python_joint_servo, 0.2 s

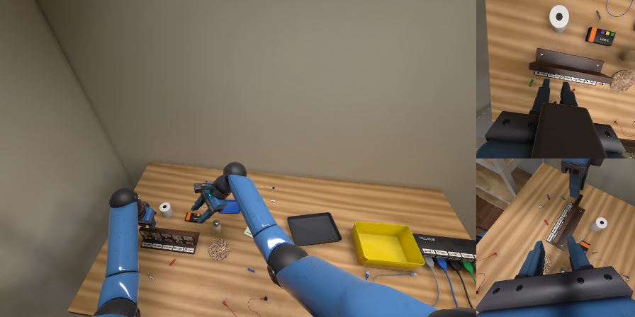R joints -16 31 64 39 -90 82, 572 73 235, -12 62 -78, 91 38 16, 44. L joints 8 19 79 3 -88 -22, 592 272 169, 18 -3 -98, -25 -97 -1, 24. Torso joints 845. Base. Camera 111 -10 973, 70 -9 -71, -13 -99 0
right.servo_j([-0.285, 0.545, 1.114, 0.673, -1.579, 1.439])
right.gripper.move(0.044)
left.servo_j([0.135, 0.339, 1.378, 0.058, -1.541, -0.387])
left.gripper.move(0.024)
torso.move(0.845)
base.move(0.000, 0.000, 0.000)

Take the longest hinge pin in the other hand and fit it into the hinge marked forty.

finish()
